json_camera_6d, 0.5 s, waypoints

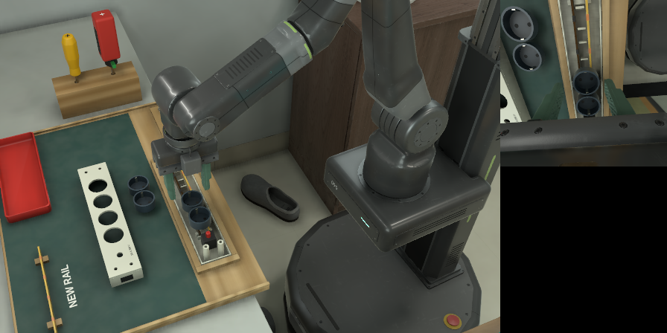R -117 39 1131, -1 70 71, 92 -27 27, 57. Camera 910, 0 -71 -71
{"arm": {"position": [-0.117, 0.039, 1.131], "rotation": [-0.380, -0.659, 0.649, 0.925, -0.265, 0.273], "gripper": 0.057}}

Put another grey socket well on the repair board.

{"arm": {"position": [-0.113, 0.063, 1.153], "rotation": [-0.381, -0.658, 0.650, 0.925, -0.267, 0.271], "gripper": 0.057}}
